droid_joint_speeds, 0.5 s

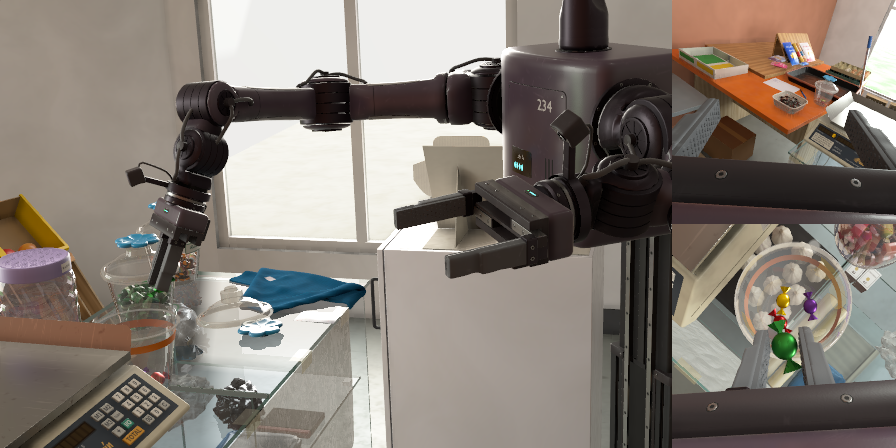R joints 88 36 -79 71 -76 -15 -67, 679 -201 170, 41 7 -91, 16 -99 -1, 25. L joints -1 34 52 126 -61 -21 -107, 514 448 376, 100 -2 -7, -1 -99 13, 110. Torso joints 844. Base. Camera 883 1260 638, -31 -91 -26, -94 34 -6

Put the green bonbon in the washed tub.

[0.19, -0.56, -0.43, -1.04, 0.11, 0.43, -0.29, 0.81, -0.01, -0.02, 0.01, 0.01, 0.00, 0.00, -0.01, 0.00, 0.006, 0.000, 0.000, 0.000]
